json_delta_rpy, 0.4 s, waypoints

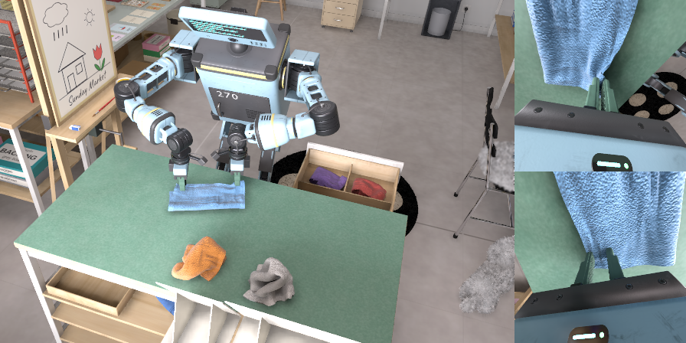R 520 -88 825, -1 -1 -100, 95 31 -1, 23. L 455 109 845, 1 1 -100, -96 -27 -1, 6. Base. Camera 1787 541 2019, -75 -20 -63, -29 96 4

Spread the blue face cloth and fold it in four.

{"right": {"position": {"x": -1.3, "y": 0.5, "z": -5.2}, "rotation": {"roll": 0.1, "pitch": 0.0, "yaw": 0.3}}, "left": {"position": {"x": -0.1, "y": 0.0, "z": -0.2}, "grip": 0.07}}
